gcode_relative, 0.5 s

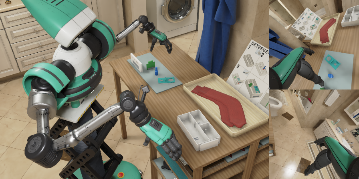R 535 -278 389, 0 0 -100, 100 0 0, 96, tips 15 -12 123, 21 106 124, 4 106 125, -13 107 122, -28 104 102. L 209 605 199, 2 -4 -100, -99 -12 -2, 96, tips 15 12 123, 24 -105 124, 6 -106 125, -10 -40 67, -22 -39 60. Base. Camera 774 -922 1196, -35 70 -62, 91 40 -7

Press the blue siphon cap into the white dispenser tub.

T2 G91 G1 X-12.3 Y8.7 Z0.6 A1.1 B0.0 C0.8 S96.0
